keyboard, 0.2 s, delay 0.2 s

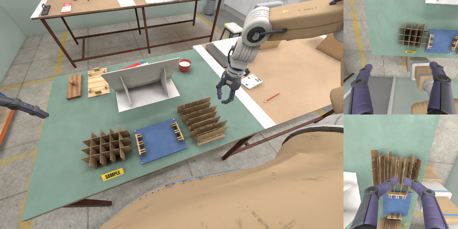R 236 463 412, 0 100 0, 40 0 -92, 10, tips 0 -13 146, 0 13 147. L -387 262 153, 0 100 0, 91 0 42, 126, tips 0 75 146, 0 -74 147. Base. Head -25 55. Camera 677, 0 82 57, 100 0 0

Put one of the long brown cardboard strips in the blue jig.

R> a7 f20 s15 k1 e1
